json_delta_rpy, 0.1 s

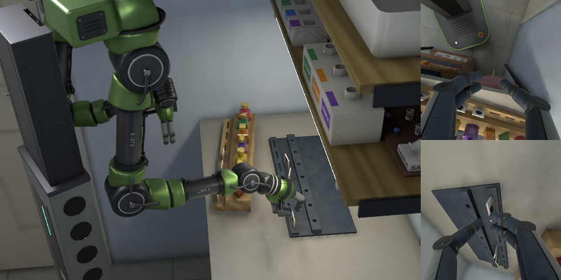R 477 -300 879, 40 6 -91, -77 56 -30, 12, tips 0 -23 146, 12 6 146, -12 6 145. L 329 192 939, 0 0 -100, 37 93 0, 31, tips 0 25 146, 12 -23 147, -12 -24 147. Base. Camera -389 -1303 2108, 41 70 -59, 84 -54 -5

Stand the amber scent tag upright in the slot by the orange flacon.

{}
